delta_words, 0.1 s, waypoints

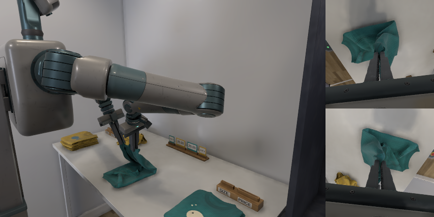R -148 413 958, -9 92 38, -73 20 -66, 7. L -225 414 1042, 36 92 -13, 73 -20 65, 5. Base. Camera 582, 0 22 98, 100 2 0

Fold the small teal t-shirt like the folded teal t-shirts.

R left 24 down 24 near 20 tipnear 1 tipleft 1 close 1 L left 23 down 24 near 20 tipnear 1 tipleft 1 close 5 B500500500
